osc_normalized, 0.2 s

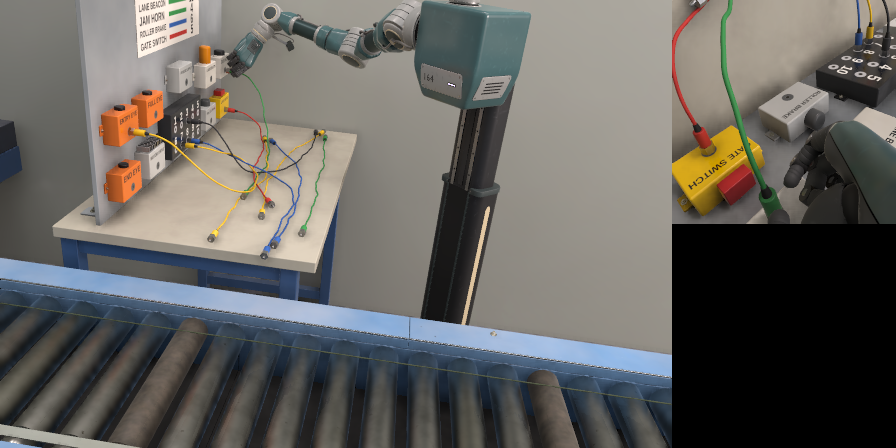R 205 -838 1056, 31 -72 -62, 59 66 -47, 10, tips 18 29 107, 18 65 108, 6 43 74, -10 41 66, -21 39 59. Base. Camera 1139 989 1486, -56 -71 -43, -81 58 9

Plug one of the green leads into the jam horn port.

[-0.003, -0.038, -0.043, 0.000, 0.000, 0.000, 0.78, 0.000, 0.000, 0.000, 0.000, 0.000, 0.000, 0.000, 0.000, 0.000, 0.000, 0.000, 0.000, 0.000, 0.000, 0.000, 0.000, 0.000, 0.000]
